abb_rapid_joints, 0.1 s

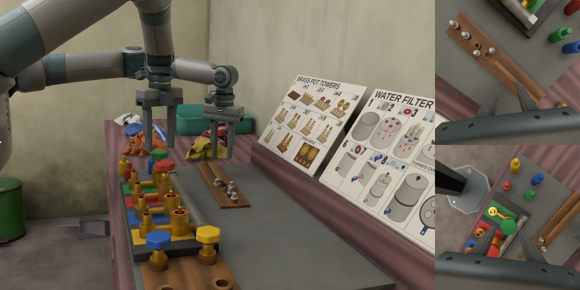R joints 128 0 -124 101 -52 56 143, 518 63 984, 0 0 -100, 92 40 0, 64. L joints 96 24 -101 68 98 -85 91, 745 178 916, 0 0 -100, -74 67 0, 44. Torso joints 649. Base. Camera 344 -1045 1277, 29 92 -25, 96 -29 4
T_ROB_R: MoveAbsJ [128.1,0.4,-124.5,101.1,-51.9,56.5,143.1], vmax, fine, tool0;
T_ROB_R: g_MoveTo 63.9;
T_ROB_L: MoveAbsJ [96.4,23.7,-100.6,67.9,98.3,-84.8,91.4], vmax, fine, tool0;
T_ROB_L: g_MoveTo 44.1;
Set_torso [649.3];
Set_base [0.0,0.0,0.0];

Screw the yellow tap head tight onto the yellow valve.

T_ROB_R: MoveAbsJ [127.4,8.3,-122.2,105.5,-56.5,60.2,124.6], vmax, fine, tool0;
T_ROB_L: MoveAbsJ [98.3,25.5,-100.2,75.1,98.8,-85.6,99.6], vmax, fine, tool0;
Set_base [0.1,0.0,0.0];
